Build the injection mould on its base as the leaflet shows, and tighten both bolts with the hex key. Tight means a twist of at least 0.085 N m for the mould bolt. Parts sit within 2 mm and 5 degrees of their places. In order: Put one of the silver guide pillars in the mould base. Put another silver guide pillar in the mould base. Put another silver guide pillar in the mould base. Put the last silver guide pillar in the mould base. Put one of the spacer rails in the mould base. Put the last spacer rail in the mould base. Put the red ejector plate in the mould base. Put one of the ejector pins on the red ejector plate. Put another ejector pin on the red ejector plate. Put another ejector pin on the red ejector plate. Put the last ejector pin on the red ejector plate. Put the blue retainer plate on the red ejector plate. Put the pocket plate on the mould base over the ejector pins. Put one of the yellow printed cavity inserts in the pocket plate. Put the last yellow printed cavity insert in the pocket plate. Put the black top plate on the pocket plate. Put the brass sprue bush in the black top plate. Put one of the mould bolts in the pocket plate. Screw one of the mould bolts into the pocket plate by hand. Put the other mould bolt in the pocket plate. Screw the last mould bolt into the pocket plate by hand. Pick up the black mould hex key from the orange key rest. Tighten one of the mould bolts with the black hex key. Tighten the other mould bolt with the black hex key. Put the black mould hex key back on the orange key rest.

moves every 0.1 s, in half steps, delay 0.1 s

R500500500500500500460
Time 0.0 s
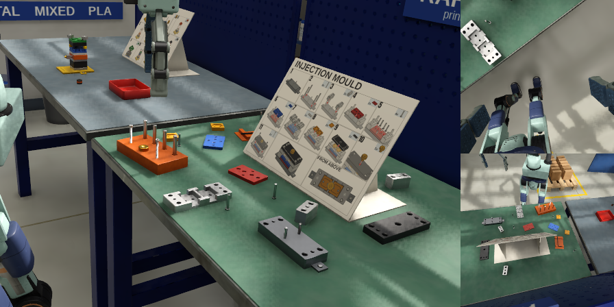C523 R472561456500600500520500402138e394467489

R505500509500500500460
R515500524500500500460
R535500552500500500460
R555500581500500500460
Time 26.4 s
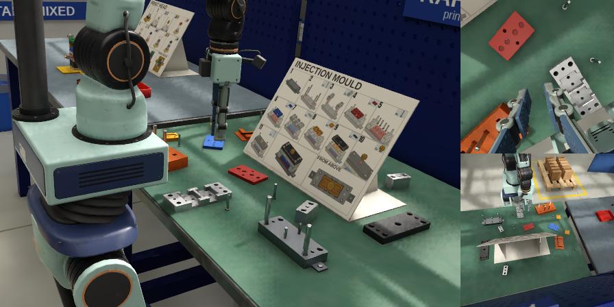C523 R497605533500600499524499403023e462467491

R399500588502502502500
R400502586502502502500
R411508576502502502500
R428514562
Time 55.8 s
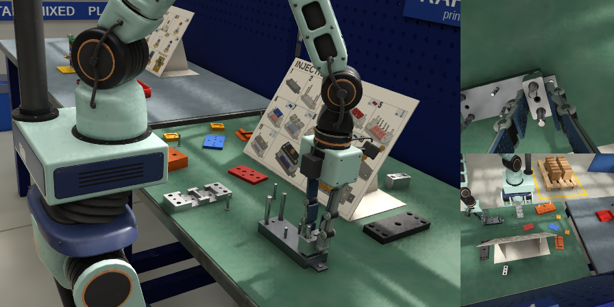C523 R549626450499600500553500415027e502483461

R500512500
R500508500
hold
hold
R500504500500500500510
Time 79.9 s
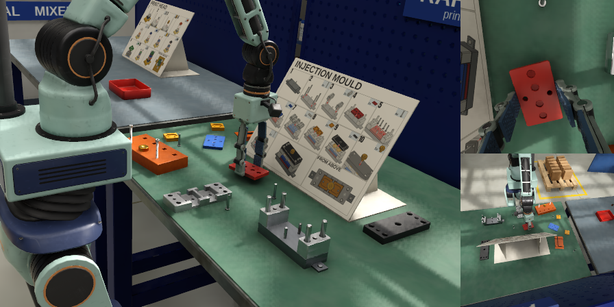C523 R523627537501600500429500430055e476484512

R520404423500508500500
R521408413498510502500
R522422406498510502500
R527448396498510500500
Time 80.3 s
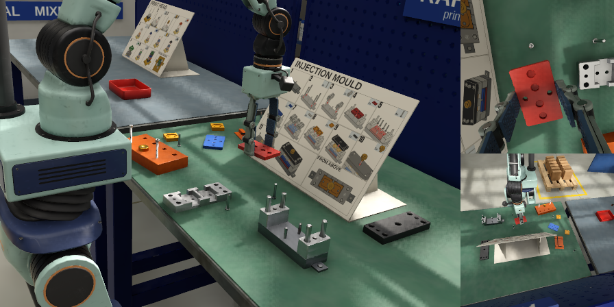C523 R527607520500600500425500434055e467474498

R529474383498510500500
R532492375500510500500
R532498373500510500500
R532500373498510500500
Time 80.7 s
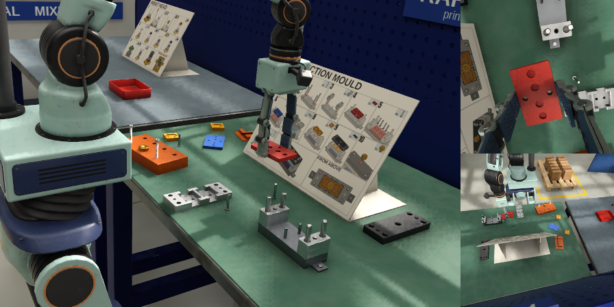C523 R533602494500600501420501440055e468473489

R530504375498510500500
R528518389498508498500e537514463
R522538410498506498500
R513564446
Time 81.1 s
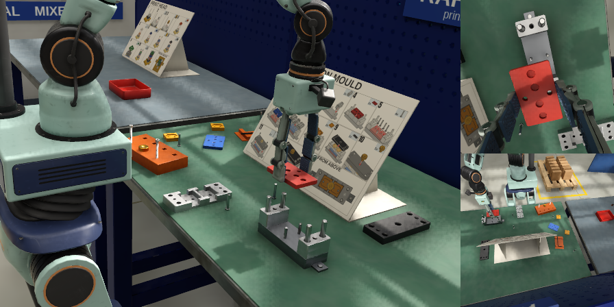C523 R539604468500600500416500445055e477477481

R505582477
R501568496
R500542500500502500500
R500516500
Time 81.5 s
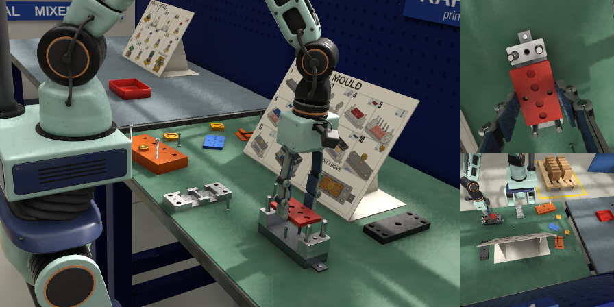C523 R541619463500600499416500446055e487483480

hold
hold
R498500502
R498502502
R498504502
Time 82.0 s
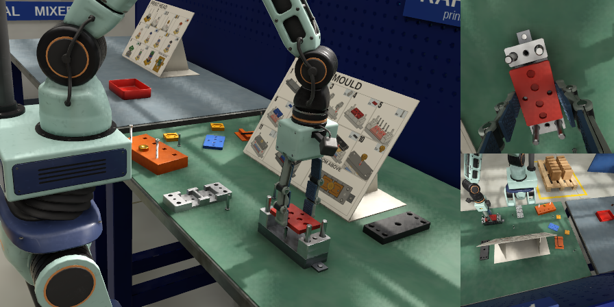C523 R541621463500600500415500447055e487483480

R500508502
R500510500
R500510500
R500510500
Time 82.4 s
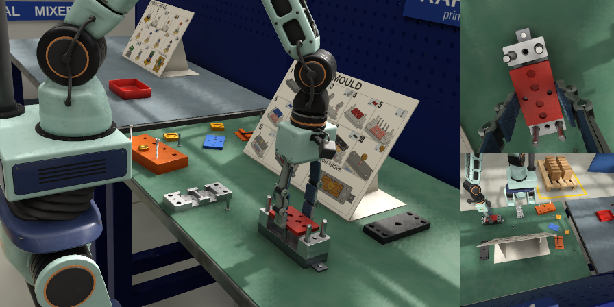C523 R540623463500600500415500447055e488484480

R500510500
R500510500
R500510500
R498512500
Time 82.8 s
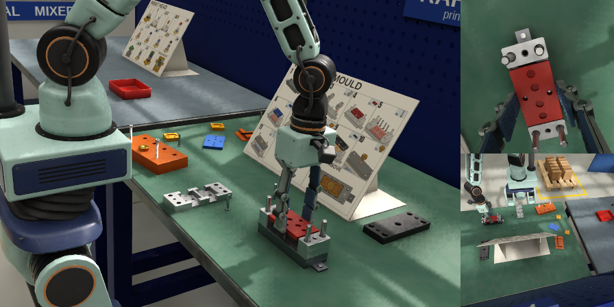C523 R541625463500600499415500447055e490485480

R498512500
R498512500
R498510502500500500500
R498510502
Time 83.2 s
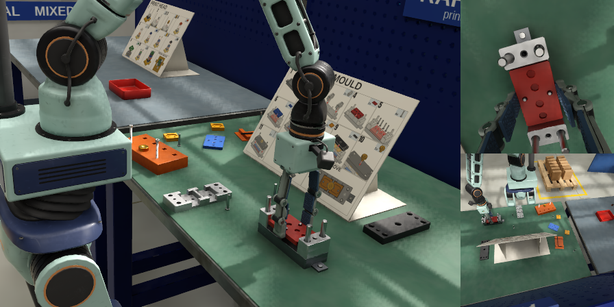C523 R541628463500600499415500447055e491487480

R498512500
R498512500
hold
hold
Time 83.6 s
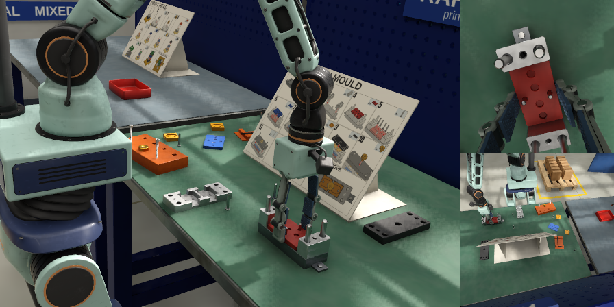C523 R541630463501600499415500447055e492488479

R498504502500500500510
hold
R500502502
hold
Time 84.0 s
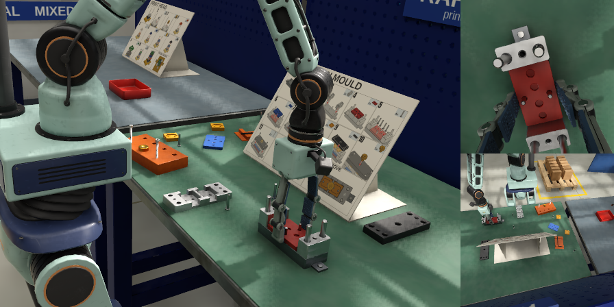C523 R540630463501600499415500447065e493488479

hold
hold
R500490500
R500476500
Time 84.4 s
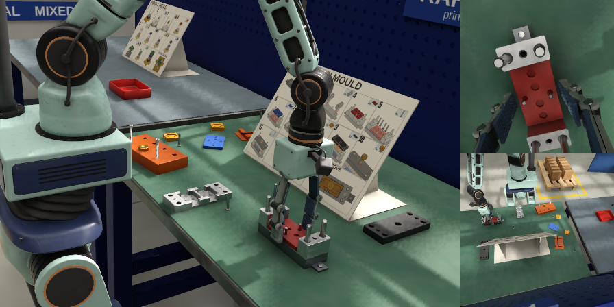C523 R541629463501600499415500447066e492487480

R500448500
R497426504500498500500
R487422526502492500500
R475436552502486498460
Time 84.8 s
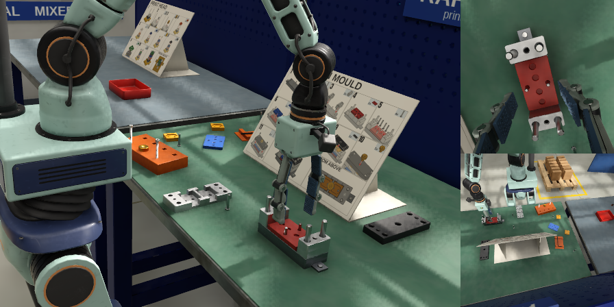C523 R539615466501600500417501445066e482480481

R460462582501478496460
R449486606501470496460
R445498616503466496461
R445500618505466495500
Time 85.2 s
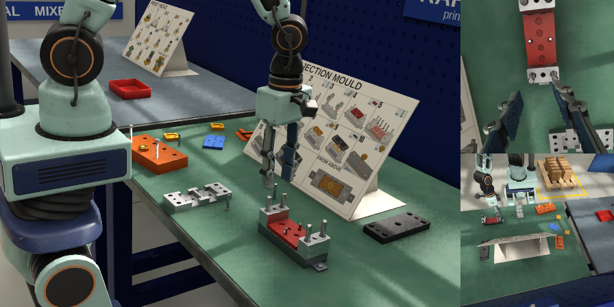C523 R529610487505600502430505429033e469473486

R445500616505468495500
R443500618503468496500
R443500617503468494500
R443500618503466494500
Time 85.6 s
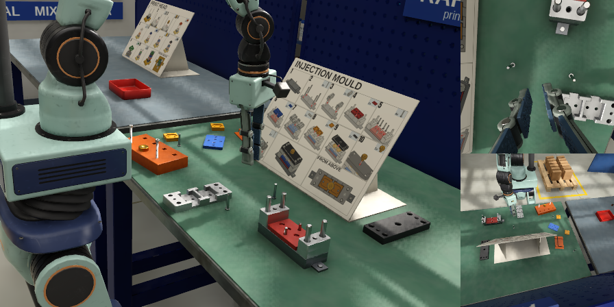C523 R517610513509599506450509414020e461471492

R443500618503466494500
R445500618503468494500
R445500618503468494500
R451500617503468494500
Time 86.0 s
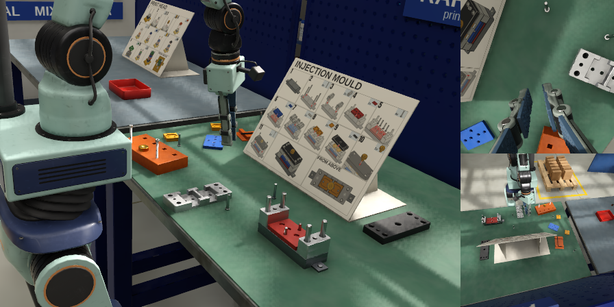C523 R505610539513599509474512404020e456471499

R470500621503468492500
R494500620501468492500
R520500620501468492500
R540500622501468492500
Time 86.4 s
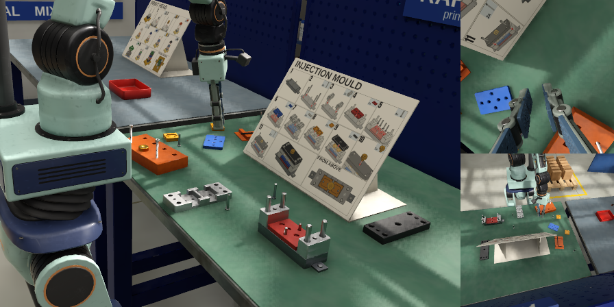C523 R503610566516598513499513401020e457475512

R548500619501468490500
R550500620503468490500
R550500620503468490500
R551500622500468488500e539556553
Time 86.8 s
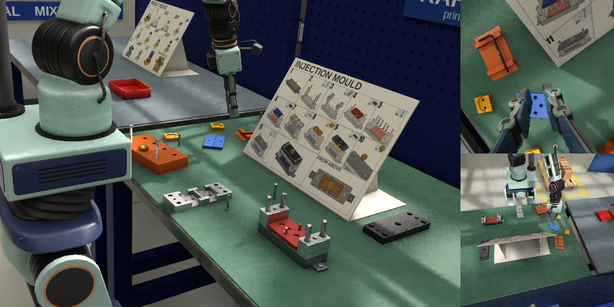C523 R514610592519597517524512404020e464485525

R551500622500468488500e538562556
R552500622500468488500e534568558
R551500622498468486500e530576559
R548502621498468486500
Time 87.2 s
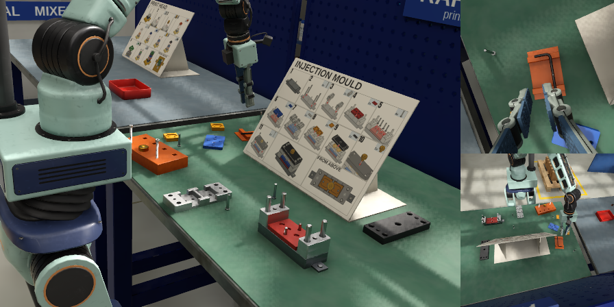C523 R525610619523595520547507412020e472501538

R547504615500470488500
R546506605500472488500
R538522586501478490500
R526542561501484492500
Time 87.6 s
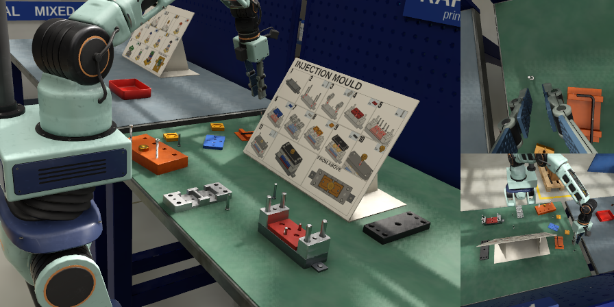C523 R534612642526594523564501423020e477524550

R517546534
R508536511
R504518501
R502508500502498498500
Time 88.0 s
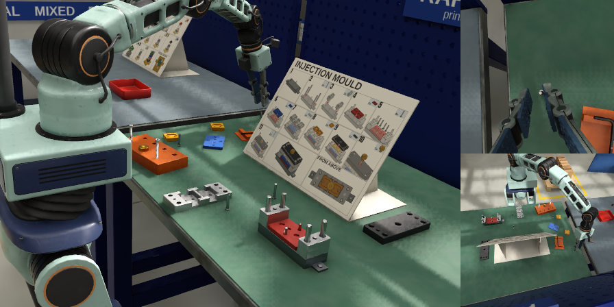C523 R536620646527593524567500426020e478534553

R502502500
hold
hold
R502506500500502500500
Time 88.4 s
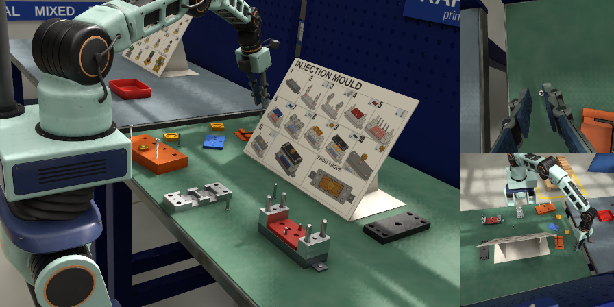C523 R536620646528593525568500426020e478534553

R502514498
R502528498
R504538499
R502536500
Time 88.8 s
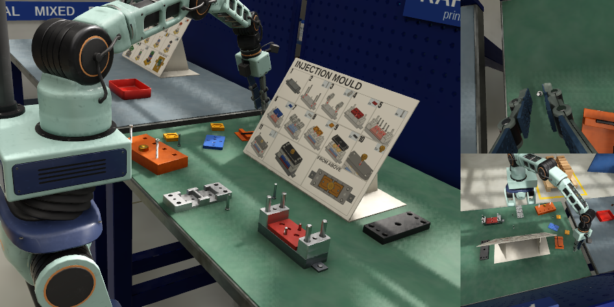C523 R536626646528593525567500426020e478537554

R500524500
R500512500
hold
hold
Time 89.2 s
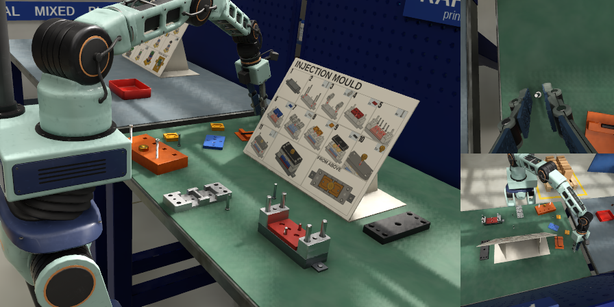C523 R537629646528593525567500426020e478539554

R500500500500500500480
hold
hold
hold
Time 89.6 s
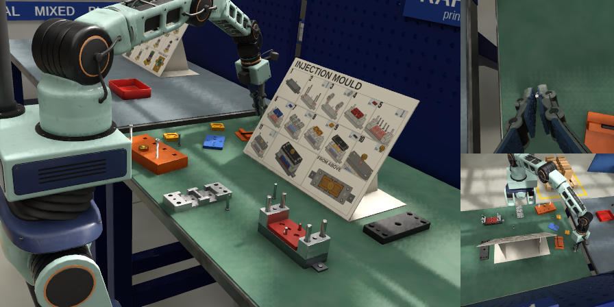C523 R537629646528593525567500426005e478539554

hold
hold
R500488500
R500472500
R500440500
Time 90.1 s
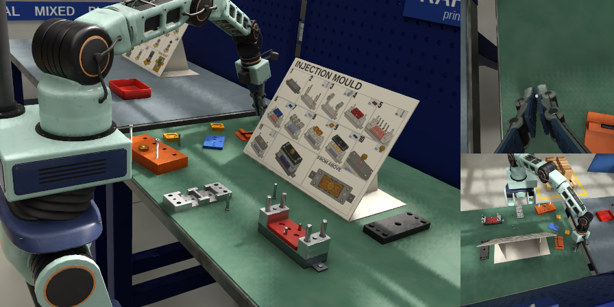C523 R537628646528593525567500426005e478537554

R500414498500502502500
R496398488500504502500
R494402473498506502500
R484430442499516504500
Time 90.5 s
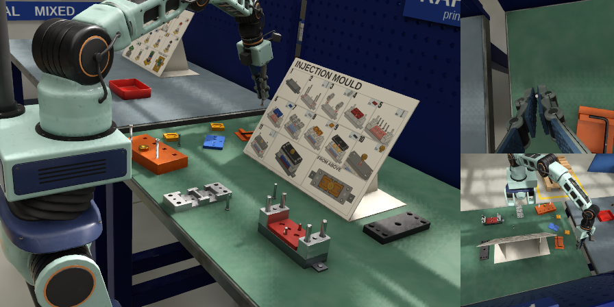C523 R536609644528593525565501424005e477524550

R476462408499526506500
R469486385497532506500
R467496373495534509500
R465502370495534509500
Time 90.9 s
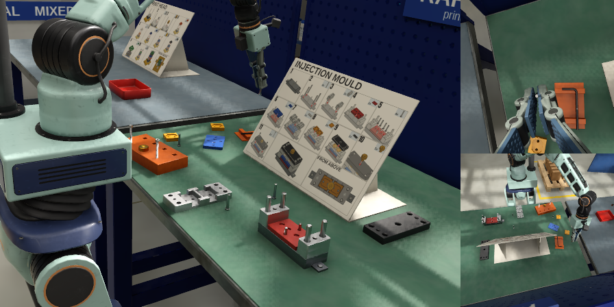C523 R531601624528594519549503413005e471499538

R466502367495536509500
R465502372495536509500
R465502372495536507500
R467502371495536505500
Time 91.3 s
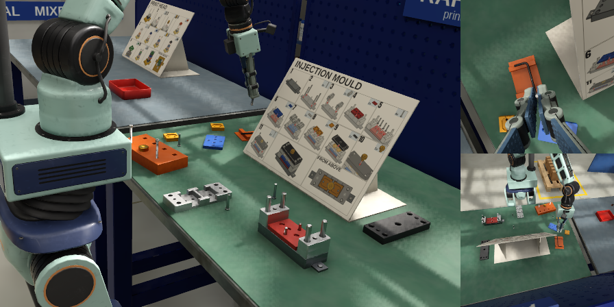C523 R523601595527596510524504403005e462484525

R467502371495536505500
R467502373495536505500
R471502371494538503500
R487500373494538503500
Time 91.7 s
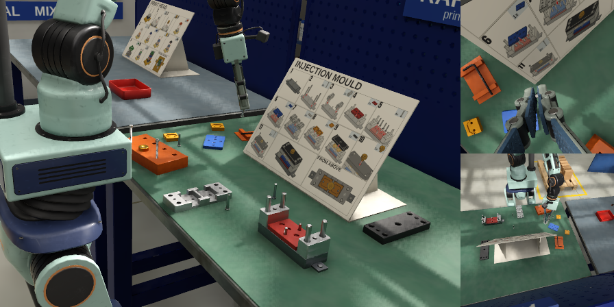C523 R516601567526597501497502400005e454475514

R503500372494536503500
R521502372494536501500
R534502372494536499500
R540500374496536499500
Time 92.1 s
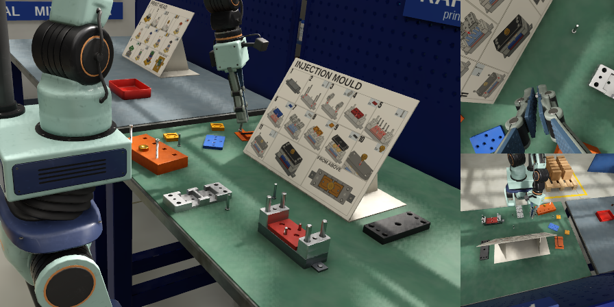C523 R517601539524597492470500405005e452471505

R540500374496536497500
R538500372496536497500
R538500374493536495500
R540500374493536495500
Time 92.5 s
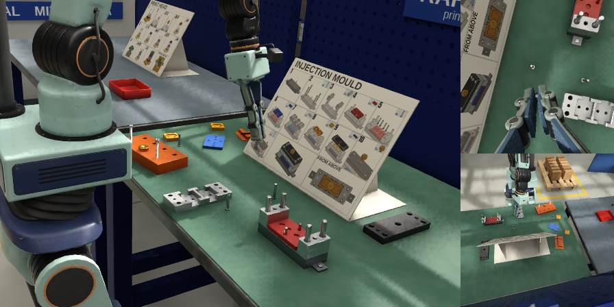C523 R525601511523596483445498417005e454470499

R540500374495536493500
R540500374495536493500e526504484
R538502376495534493500
R534518391495530493500
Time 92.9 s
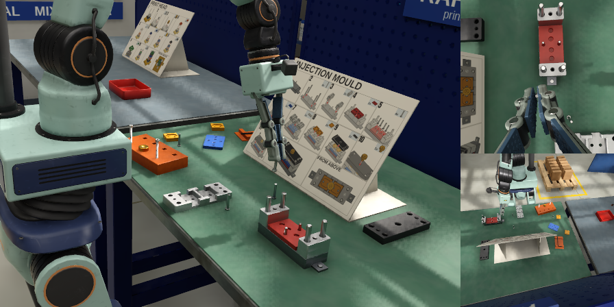C523 R533601483521594474424499435005e460471496

R527538414495524495500
R517566449496514497500
R509582479
R503568496498502498500
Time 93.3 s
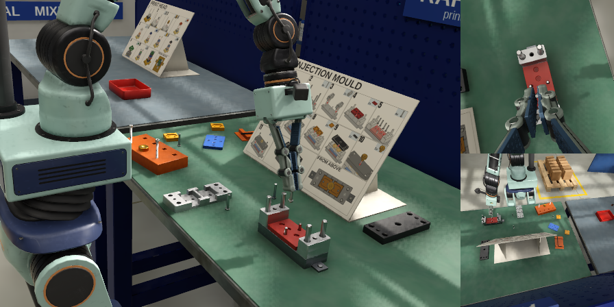C523 R538612467519593469415500447005e474479501

R500540500500500498500
R498518502
hold
hold
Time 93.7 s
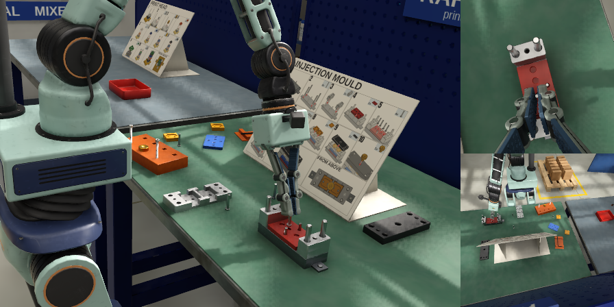C523 R538620467520593468415500447005e478482504

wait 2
R500502500
R500506498
R500510498
R500512500
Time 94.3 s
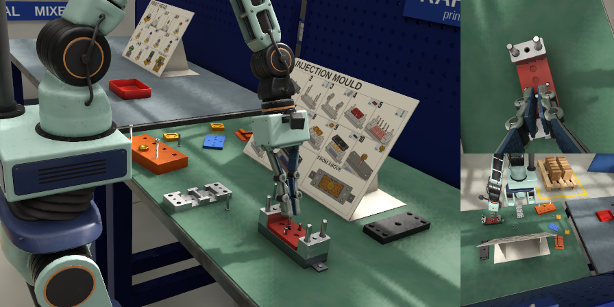C523 R538621466520593468415500447005e479483504

R500512500
R500510500
hold
hold
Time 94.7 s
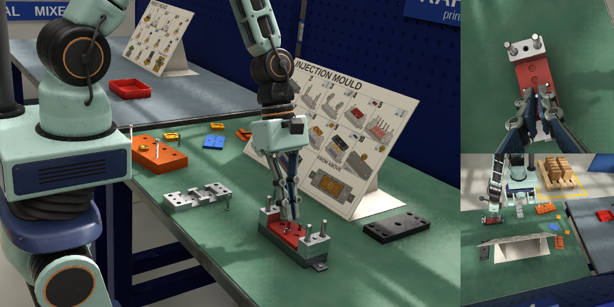C523 R538623466520593468415500447005e480484505

R500504500500500502510
R500502500500500500506
hold
hold
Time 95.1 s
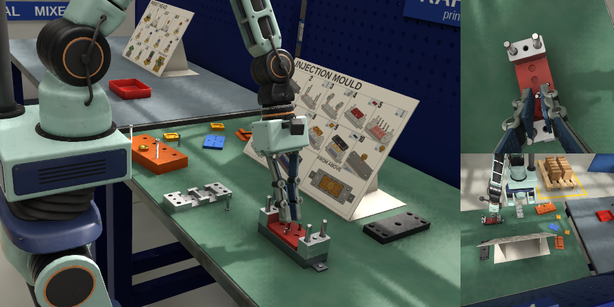C523 R538623466520593468415500447012e480484505

hold
hold
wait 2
R500492500
R500480500
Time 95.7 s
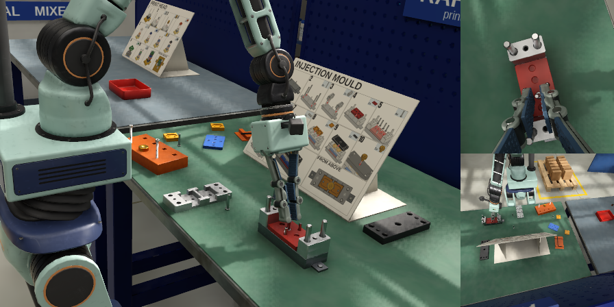C523 R538623467520593468415500447012e480483505

R498462502
R495446507502500502500
R479444521507502505500
R459454538513504508508
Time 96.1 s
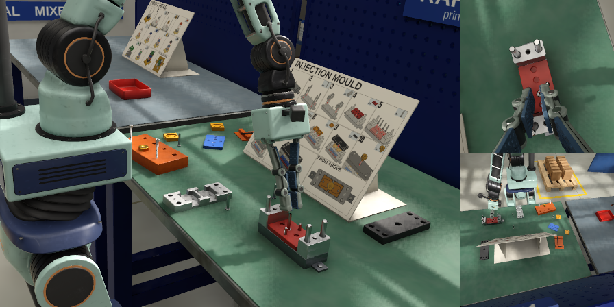C523 R537613468519593470415501447012e471477500

R437476561520504512500
R423496573524506515500
R419512577526508517500
R421526577526506517500
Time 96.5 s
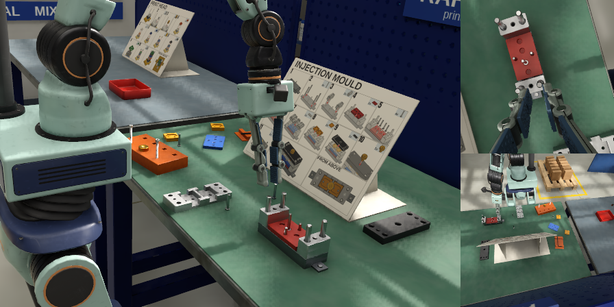C523 R523609481510598484413501451020e462471492

R435540561522506515500
R451548545518506512500
R469542528513504508500
R485526512
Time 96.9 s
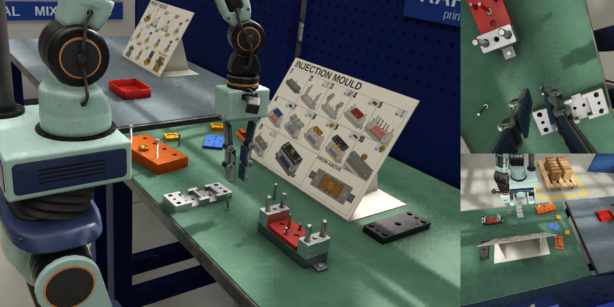C523 R510618494501600498411500454020e466473492

R496512503
hold
hold
hold
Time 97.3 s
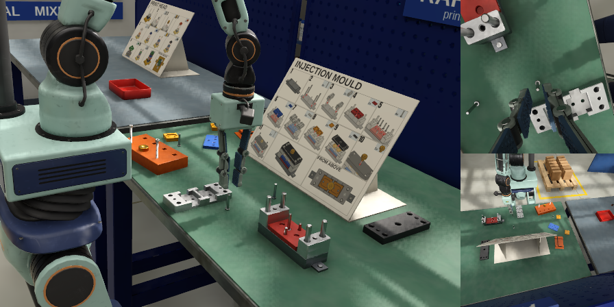C523 R509620495500600500411500455020e468473492

R500508500
R500518502
R500532500
R500540500
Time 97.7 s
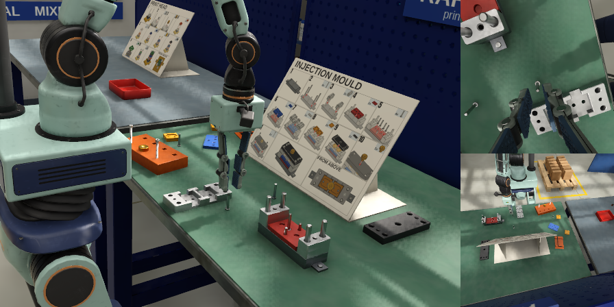C523 R510623495500600500411500455020e471475493

R498534500
R500522500
R498510500
hold
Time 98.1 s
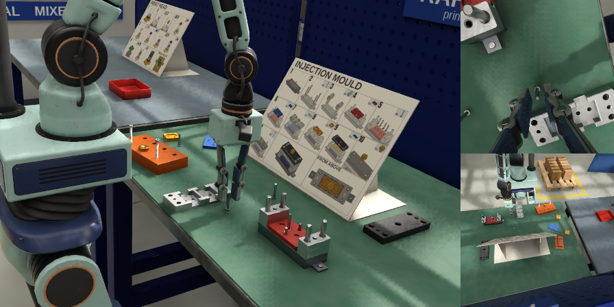C523 R509630495500600500411500455020e477478494

R500500500
R500500500500500500480
hold
R500500500
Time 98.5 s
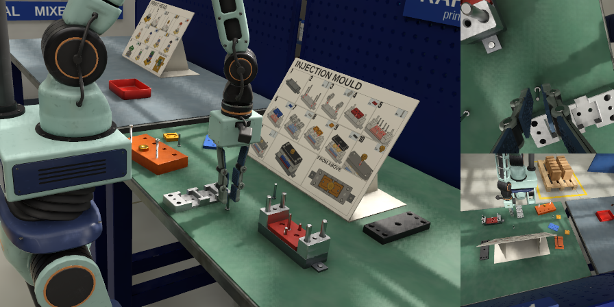C523 R509630495500600500411500455007e477478494

hold
hold
hold
R500492500
R502478498
